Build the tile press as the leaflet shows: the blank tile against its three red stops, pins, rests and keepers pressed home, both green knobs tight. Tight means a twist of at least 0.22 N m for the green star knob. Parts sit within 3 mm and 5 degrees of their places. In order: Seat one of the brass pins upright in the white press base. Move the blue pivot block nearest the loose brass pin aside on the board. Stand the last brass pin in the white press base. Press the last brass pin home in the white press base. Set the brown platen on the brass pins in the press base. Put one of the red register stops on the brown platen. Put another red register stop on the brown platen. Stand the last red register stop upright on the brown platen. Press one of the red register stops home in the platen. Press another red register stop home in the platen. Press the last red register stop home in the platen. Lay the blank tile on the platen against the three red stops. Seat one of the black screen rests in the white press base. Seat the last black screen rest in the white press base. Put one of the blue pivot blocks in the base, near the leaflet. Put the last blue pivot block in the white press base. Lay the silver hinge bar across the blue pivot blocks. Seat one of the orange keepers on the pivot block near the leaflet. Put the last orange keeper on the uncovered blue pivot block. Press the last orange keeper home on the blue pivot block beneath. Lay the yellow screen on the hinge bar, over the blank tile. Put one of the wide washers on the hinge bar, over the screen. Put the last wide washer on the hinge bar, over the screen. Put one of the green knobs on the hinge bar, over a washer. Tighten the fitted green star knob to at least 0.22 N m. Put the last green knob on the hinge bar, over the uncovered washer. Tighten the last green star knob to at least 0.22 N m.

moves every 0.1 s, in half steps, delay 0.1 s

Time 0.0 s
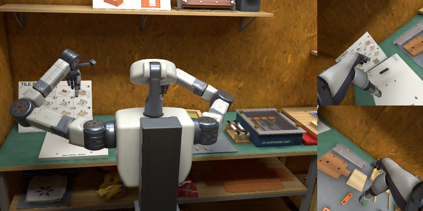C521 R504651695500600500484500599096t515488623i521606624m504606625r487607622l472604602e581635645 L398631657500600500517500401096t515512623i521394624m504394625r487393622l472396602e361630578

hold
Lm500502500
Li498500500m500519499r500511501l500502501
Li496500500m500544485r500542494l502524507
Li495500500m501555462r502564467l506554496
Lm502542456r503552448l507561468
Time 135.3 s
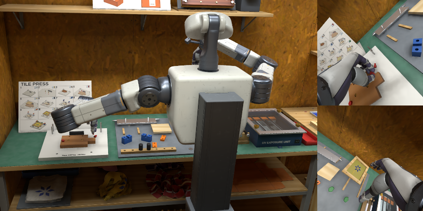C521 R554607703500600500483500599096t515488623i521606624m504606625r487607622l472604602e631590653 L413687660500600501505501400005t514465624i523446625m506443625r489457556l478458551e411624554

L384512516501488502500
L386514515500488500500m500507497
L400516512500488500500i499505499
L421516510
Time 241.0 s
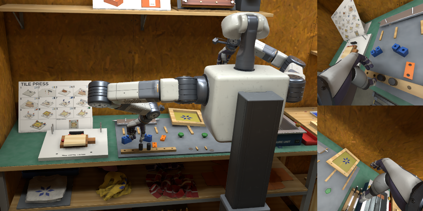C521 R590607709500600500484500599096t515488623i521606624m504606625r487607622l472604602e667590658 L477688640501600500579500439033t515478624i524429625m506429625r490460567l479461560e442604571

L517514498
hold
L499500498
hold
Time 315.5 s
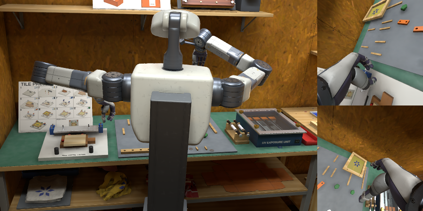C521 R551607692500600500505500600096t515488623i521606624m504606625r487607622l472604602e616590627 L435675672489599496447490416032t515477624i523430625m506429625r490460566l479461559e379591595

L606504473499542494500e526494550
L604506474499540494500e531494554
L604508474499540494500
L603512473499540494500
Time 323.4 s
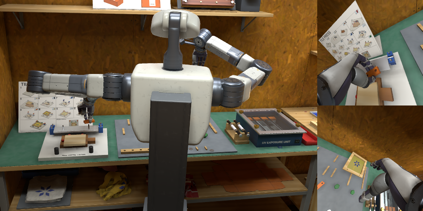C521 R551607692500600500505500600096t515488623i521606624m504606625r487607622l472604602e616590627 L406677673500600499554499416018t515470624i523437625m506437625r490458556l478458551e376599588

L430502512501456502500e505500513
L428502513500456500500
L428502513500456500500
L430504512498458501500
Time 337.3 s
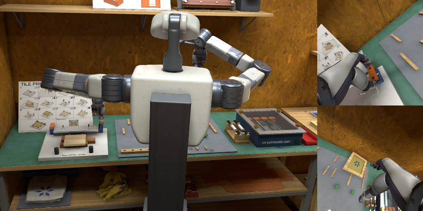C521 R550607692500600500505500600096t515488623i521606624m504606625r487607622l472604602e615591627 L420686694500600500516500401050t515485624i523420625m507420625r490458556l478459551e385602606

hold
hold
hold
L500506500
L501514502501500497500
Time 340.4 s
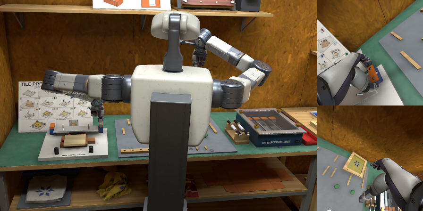C521 R551607692500600500505500600096t515488623i521606624m504606625r487607622l472604602e615591627 L420690694501600500516500401066t515494624i523413625m506412625r490458558l478459553e385604606

Lr500500503
Lr500500502l500500502
Lr500500502
L500494500
L500484500l501500501
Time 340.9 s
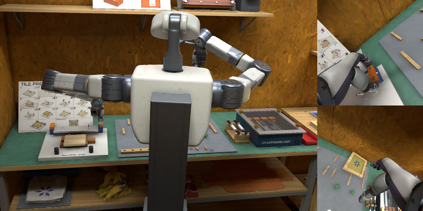C521 R551607692500600500505500600096t515488623i521606624m504606625r487607622l472604602e615591627 L420690694501600500516500401064t515493624i523413625m506414625r490459564l478460558e385604606

L500476500t500495500i500506500m500505500r500501501
L499478498499500503500
L500488496t500495500i500505500
L499494498t500495500i500505500m500504500
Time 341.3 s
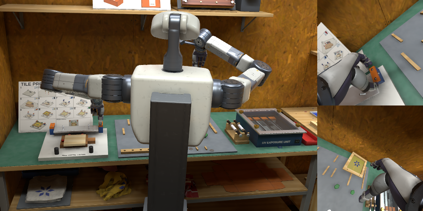C521 R551607692500600500505500600096t515488623i521606624m504606625r487607622l472604602e615591627 L420686694501600500516500401057t515490624i523418625m506417625r490460566l479460559e384602605

Lt500496500i500505500m500504500
Lt500496500i500505500m500504500
Lt500496500i500505500m500504500
Lt500496500i500504500m500504500
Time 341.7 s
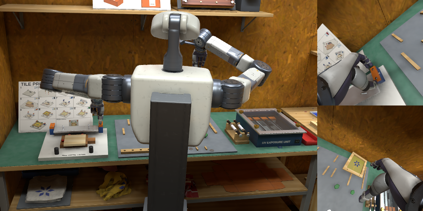C521 R551607692500600500505500600096t515488623i521606624m504606625r487607622l472604602e615591627 L420686694500600500516500401047t515485624i523423625m506422625r490460566l479460559e384602605

Lt500496500i500504500m500504500
Lt500496500i501504500m500504500
Lt500496500i501504500m500504500
Lt500496500i500504500m500504500
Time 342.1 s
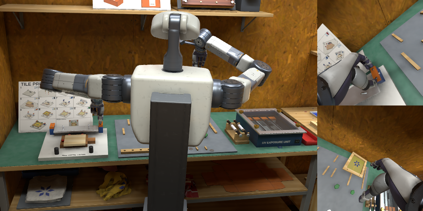C521 R551607692500600500505500600096t515488623i521606624m504606625r487607622l472604602e615591627 L420686694500600500516500401038t515481624i523428625m506427625r490460566l479460559e384602605

Lt500496500i500504500m500504500
Lt500496500i500504500m500504500
Lt500496500i500504500m500504500
Lt500496500i500504500m500504500
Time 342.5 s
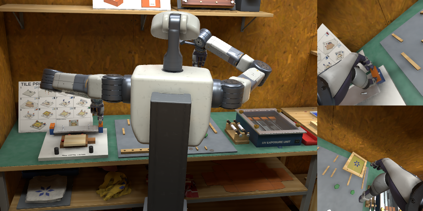C521 R551607692500600500505500600096t515488623i521606624m504606625r487607622l472604602e615591627 L420686694500600500516500401028t515476624i524433625m506432625r490460566l479460559e384602605

Lt500496500i500504500m500504500
Lt500495500i500505500m500504500
Lt500495500i500505500m500504501
Lt500496500i500505500m500504501
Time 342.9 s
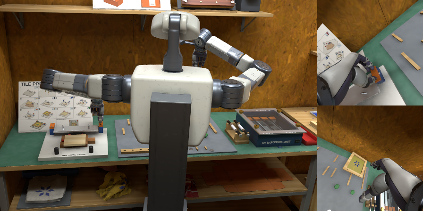C521 R551607692500600500505500600096t515488623i521606624m504606625r487607622l472604602e615591627 L420686694500600500516500401018t515471624i524438625m506437625r490460566l479460559e384602605

Lt500495500i500505500m500504500
Lt500495500i500505500m500506500
Lt500495500i500505500m500506500
Lt500495500i500505500m500505500
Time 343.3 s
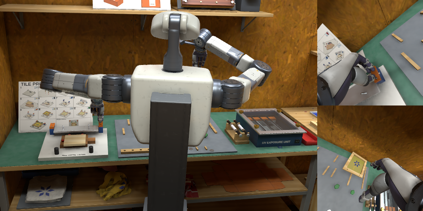C521 R551607692500600500505500600096t515488623i521606624m504606625r487607622l472604602e615591627 L420686694500600500516500401007t515465624i524445625m506442625r490460566l479460559e384602605

Lt500495500m500506500
L500502500t500495500
L501506502t500497499i499502499m500502499
L501512506t501487495i498507497m500506496r500499498l500500499
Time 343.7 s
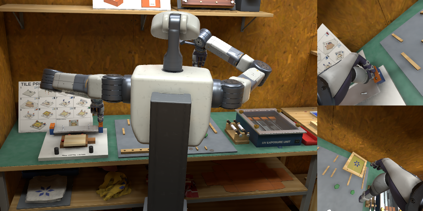C521 R551607692500600500505500600096t515488623i521606624m504606625r487607622l472604602e615591627 L420686694500600500516500401000t515460625i524449626m506449626r490460566l479460559e384602605

L501514506t502477490i497511495m499511494r500500497l500500497
L501516502t501485494i498507497m499507496l501500497e505498509
L502516499t500495498i499503499m500502499r500500497l501499498e504498507
L499516498t501494498i498503499m501502499r500500497l501499498e504506503
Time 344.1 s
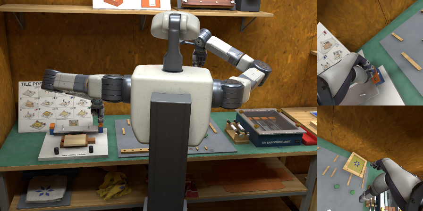C521 R551607692500600500505500600096t515488623i521606624m504606625r487607622l472604602e615591627 L420688695500600500516500401000t515456623i524451625m505451624r490460563l478460557e385603607

L499522498t502483493i497509497m500508496l500500498e505508504
L499526498t504472486i496514494m499513493r500500497l500500498
L499532498i496514493m498513492l500500498
L496536497r500499497l500499498
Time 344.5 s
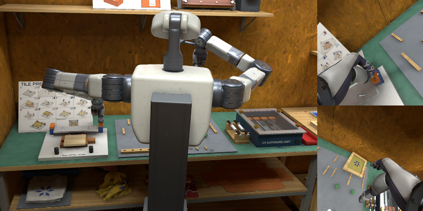C521 R551607691500600500505500600096t515488623i521606624m504606625r487607622l472604602e615591627 L420688695500600501516501401000t514456623i522451625m506451624r490460560l479460554e386602607

L495542498m499512493l500499498
L497546499r500499498
L497550499r500499499l500499499
L497556499
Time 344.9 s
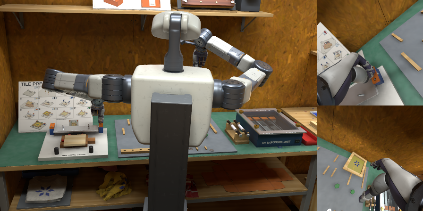C521 R551607690500600501505499600096t515488623i521606624m504606625r487607622l472604602e615591627 L420688695500600502516502401000t515456623i522451625m507451624r490459557l478459552e386603607

Lr500499499
Lr500499499
Lr500499499
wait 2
L497546499t504476488i498511494m499510494
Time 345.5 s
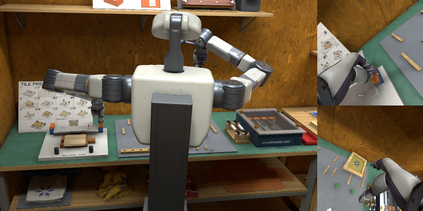C521 R551607690500600501505499600096t515488623i521606624m504606625r487607622l472604602e615591627 L420688695500600502516502401000t514456623i522451625m506451624r490458556l478458551e386603607

L497534499t502490495i500502498m499501498r500501504l500501501
L498522501t501506500i501490501m501491501r500502508l501502504
L496510502t501513502i501487502m503486502r500502508l501502505
L496498502t502515503i501486502
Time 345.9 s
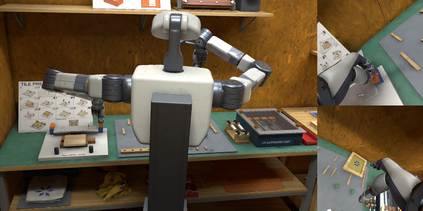C521 R551607691500600500505500600096t515488623i521606624m504606625r487607622l472604602e615591627 L420689695500600501516501401000t513456622i523450623m505448623r490459561l478460554e386603607

L497490499t502515503i501486502m501492502
L499490498t501512502i500489501r500500502l500500502
Lt500503500i499498500
Lt500498500i500503500m500501500l500500502
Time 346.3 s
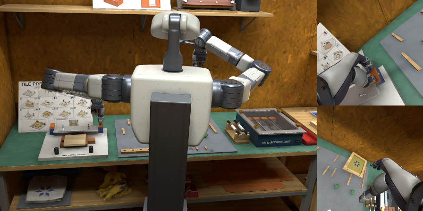C521 R551607692500600500505500600096t515488623i521606624m504606625r487607622l472604602e615591627 L420687695500600500516500401021t516472625i524434626m506438625r490460565l479460557e385602606

Lt499496500m500501500
Lt500497500i500503500
L500496500l500501501
L499484498
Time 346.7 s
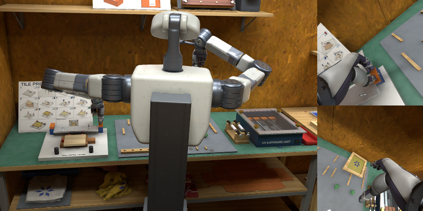C521 R551607692500600500505500600096t515488623i521606624m504606625r487607622l472604602e615591627 L420687695500600500516500401015t515469625i524438626m506439625r490460566l478460559e385602606

L500472500
L500466500
L500474500
L500486500
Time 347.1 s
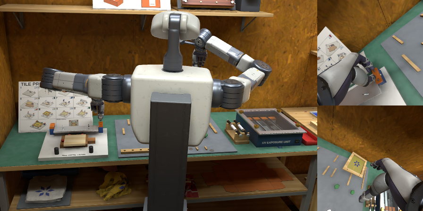C521 R551607692500600500505500600096t515488623i521606624m504606625r487607622l472604602e615591627 L420682695500600500516500401014t515468625i524439625m506439625r490460566l478461559e384601605

hold
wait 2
Lt500501500i500498501m500499500
Lt499510502i500487503m500492502r500501505l501500501
Lt499525502i499472502m500478503r499499525l501502514
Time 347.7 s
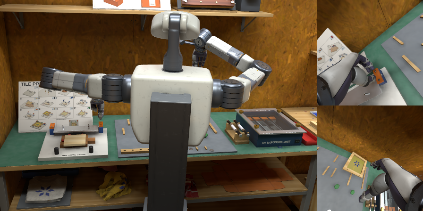C521 R551607692500600500505500600096t515488623i521606624m504606625r487607622l472604602e615591627 L420681695500600500516500401015t515468625i524438626m506439625r490460566l478461559e384600605

Lt500537500i498464499m498467502r497473550l499490538
Lt501534496i497469496m498468499r496445550l493458547
Lm498477497r498436528l492438529
Lm499487497r500463507l494449506
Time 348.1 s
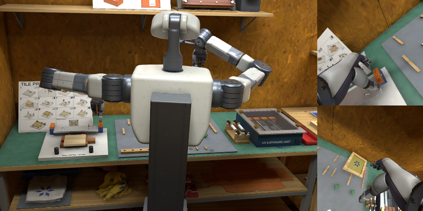C521 R551607692500600500505500600096t515488623i521606624m504606625r487607622l472604602e615591627 L420681695500600500516500401084t515503626i522401626m505407628r488438616l478452598e384600605

Lr501482498l499474494
Lr500493498l501491496
Lm500499500
Ll500498499 B500499500
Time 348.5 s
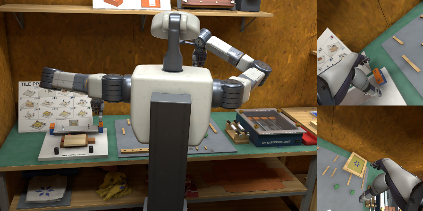C521 R551607692500600500505500600096t515488623i521606624m504606625r487607622l472604602e615591627 L420681695500600500516500401096t515512623i521395625m504394625r487396622l472400604e384600605

Lr500499500l500498499 B502492500
L500500500 B505479501
B508464501
Ll500499499 B510452501
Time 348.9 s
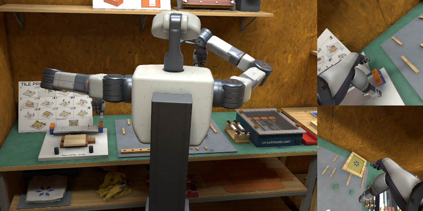C521 R552607692501600500505500600096t515488623i521606624m504606625r487607622l472604602e619591628 L422681695500600500516500401096t515512623i521395625m504394625r487393621l472397603e387600605

B512444501
Ll500499500 B513440501
B513440501
B512445502
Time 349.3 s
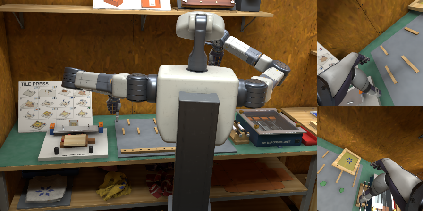C521 R577607697500600500505500600096t515488623i521606624m504606625r487607622l472604602e641591632 L446681699500600500516500401096t515512623i521395625m504394625r487393621l472396602e410600609

B510452502
B508462501
B505476500
B502490500
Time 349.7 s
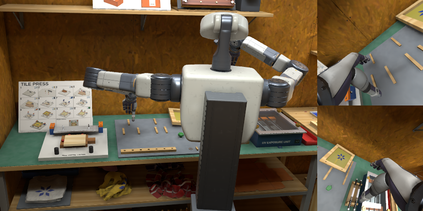C521 R598607700500600500504500600096t515488623i521606624m504606625r487607622l472604602e662591636 L467681702499600500517500401096t515512623i521395625m504394625r487393621l472396602e431600612

hold
hold
hold
hold
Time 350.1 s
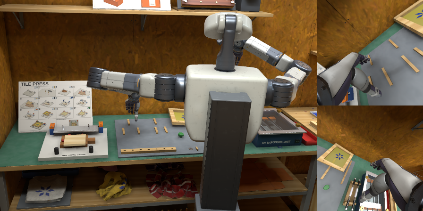C521 R599607701500600500504500600096t515488623i521606624m504606625r487607622l472604602e665591636 L468681702500600500517500401096t515512623i521395625m504394625r487393621l472396602e433600612

hold
hold
hold
hold
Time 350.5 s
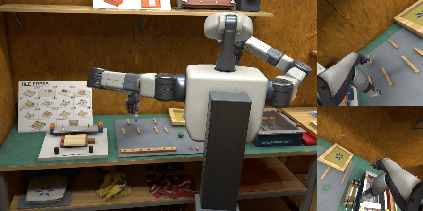C521 R600607701500600500504500600096t515488623i521606624m504606625r487607622l472604602e665591636 L469681702500600500517500401096t515512623i521395625m504394625r487393621l472396602e433600612

hold
hold
hold
hold
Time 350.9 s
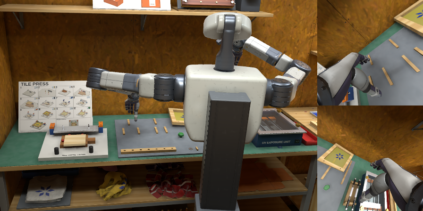C521 R599607701500600500504500600096t515488623i521606624m504606625r487607622l472604602e665591636 L468681702500600500517500401096t515512623i521395625m504394625r487393621l472396602e433600612

hold
hold
hold
hold
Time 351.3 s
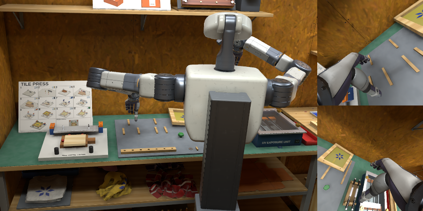C521 R599607701500600500504500600096t515488623i521606624m504606625r487607622l472604602e665591636 L469681702500600500517500401096t515512623i521395625m504394625r487393621l472396602e433600612

hold
L524498508t500494502i500503501m500503500r500504500l500502501
L551496516500502500500t500482502i500512501m500512500r500512500l500508504
L584496526r500512500l500508504
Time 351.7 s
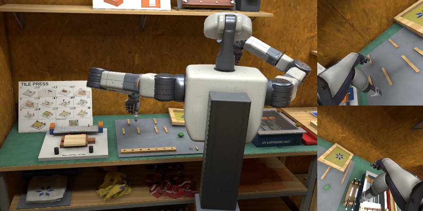C521 R599607701500600500504500600096t515488623i521606624m504606625r487607622l472604602e665591636 L470681703500600500517500401096t515511623i521396625m504394625r487394621l472396603e434600613

L602498530501504502500i500510500m500512500r500512500
L615500534t500491499i500509499m500512500r500512500l500506503e554506569
L615504534501504502500t500489500i500510500m500512500r500512500l500516503
L615506534t500489500i500510500m500512500r500512500l500517502
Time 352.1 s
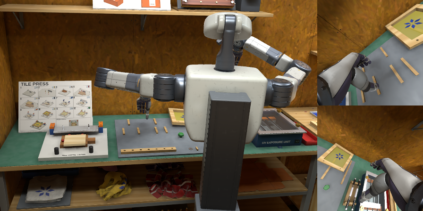C521 R599607701500600500504500600096t515488623i521606624m504606625r487607622l472604602e665591636 L488680708499600500515500401068t515493625i521411626m504410625r487410622l472405607e442602623

L615508534500504500500t500496500i500510500m500510500r500506500
L615510534500504500500t500498500i500504500m500505500r500505500e581516563
L614514535501504502500t500498500i500504500m500504500r500504500l500501500e585512559
L616514536501504502500t500501500i500501500m500501500
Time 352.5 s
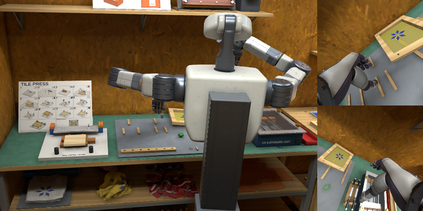C521 R599607701500600500504500600096t515488623i521606624m504606625r487607622l472604602e665591636 L510682715499600500512500401046t516484625i521423626m504423625r487421622l472422609e456605636

L615518534t500493499i500506499m500503499
L614520532500504500500t499500500i500501500m500501500
L612524531t500492499i500505500m500503500e606524537
L607530532503504501500t500501500i501498500m500499500e608524529
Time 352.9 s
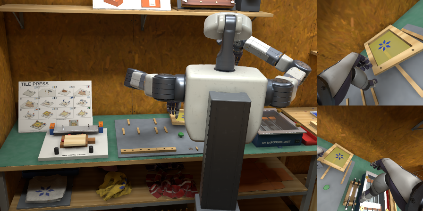C521 R599607701500600500504500600096t515488623i521606624m504606625r487607622l472604602e665591636 L532685721498600500510500401039t515481624i520426625m504425625r487424622l472422609e474609646

L600532531503504501500t500501500e605528519
L580532523e590526511
L559526517i500499500
L528514510
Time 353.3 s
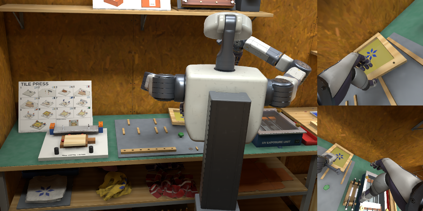C521 R599607701500600500504500600096t515488623i521606624m504606625r487607622l472604602e665591636 L552691727498600501508501400041t515481624i521425625m504424625r487424622l472422609e495614651

L511506503
hold
hold
hold
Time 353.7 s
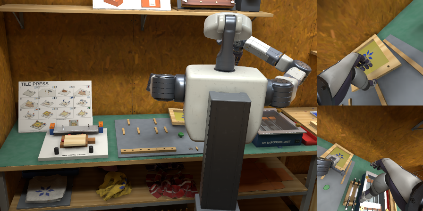C521 R599607701500600500504500600096t515488623i521606624m504606625r487607622l472604602e665591636 L555693728498600501508501400042t515481624i521424625m504424625r487424622l472422609e500616651

hold
L493514499
L488524499
L487530498
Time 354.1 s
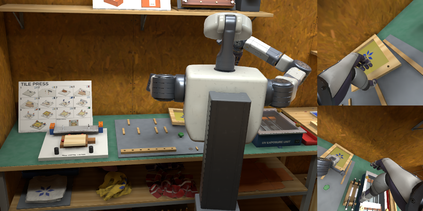C521 R599607701500600500504500600096t515488623i521606624m504606625r487607622l472604602e665591636 L555693728498600501508501400042t515481624i521424625m504424625r487424622l472422609e499616651

L493526499
L497524499
L498522501
hold
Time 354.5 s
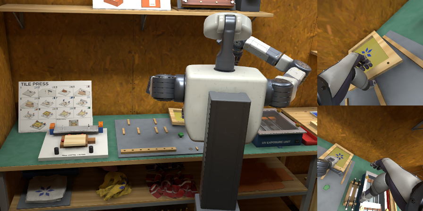C521 R599607701500600500504500600096t515488623i521606624m504606625r487607622l472604602e665591636 L553699728498600501508501400042t515481624i521424625m504424625r487424622l472422609e500619650

L500506500
hold
Lt500495500i500505500m500504500r500505500l500506500
hold
Li500505500m500504500r500505500l500506500
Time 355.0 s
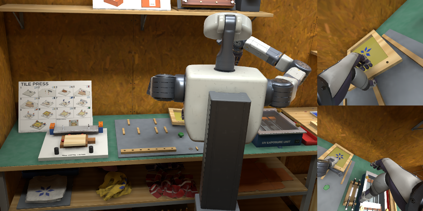C521 R599607701500600500504500600096t515488623i521606624m504606625r487607622l472604602e665591636 L553700728498600501508501400040t515481624i521425625m504425625r487425622l472423609e500620650

Lt500496500i500505500m500504500r500505500l500505500
Li500504500m500504500r500505500l500505500
Lt500496500i500505500m500504500r500505500l500505500
Lt500496500i500505500m500504500r500505500l501505500
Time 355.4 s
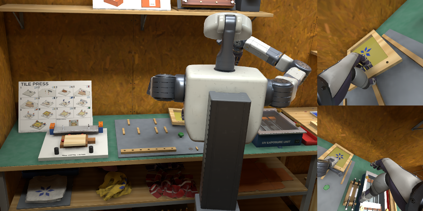C521 R599607701500600500504500600096t515488623i521606624m504606625r487607622l472604602e665591636 L553700728498600501508501400028t515475624i521432625m504431625r487432622l472431609e500620650

Lt500501500i499500500m500504500r500501500l501505500
Li500499500m500504500l500505500
Lt500498500i500501500m500499500r500501500l500502500
Lt501487497i500507498m500501499r500502499
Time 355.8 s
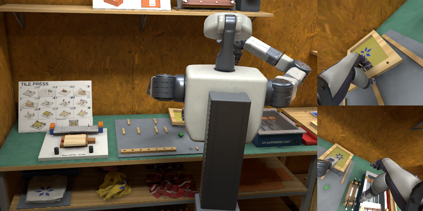C521 R599607701500600500504500600096t515488623i521606624m504606625r487607622l472604602e665591636 L553700728498600501508501400026t515476625i521433625m504434625r487434622l473437609e500620650

Lt502476493i499513496m500504498r500503499
Lt503470489i499516495m500508497r501505499
hold
Lt502473490r501505499
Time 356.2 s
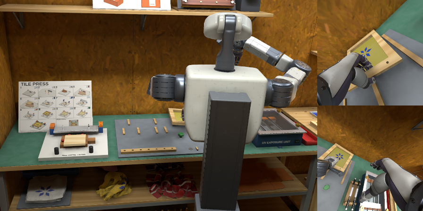C521 R599607701500600500504500600096t515488623i521606624m504606625r487607622l472604602e665591636 L553700728498600501508501400022t515473624i521435625m504434625r487435622l473438609e500620650

Lr500505498
hold
hold
L500494500
L500484500
